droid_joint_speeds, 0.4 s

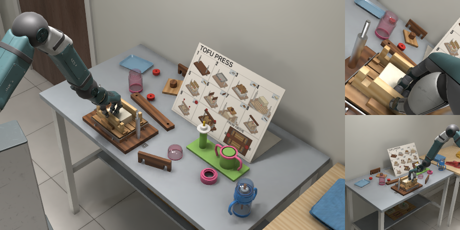R joints 66 46 110 -14 12, 306 -511 898, 13 3 -99, 24 -97 0, 7, tips 15 36 124, 22 58 125, 4 58 126. Torso joints 719. Base. Camera -1076 38 2137, 65 -39 -65, -51 -86 1

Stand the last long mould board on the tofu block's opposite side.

[0.00, 0.02, -0.01, -0.01, 0.00, 1.00, 0.000, 0.000, 0.000, 0.000, 0.000, 0.000, 0.000, 0.000, 0.000, 0.000, 0.000, 0.000, 0.000]
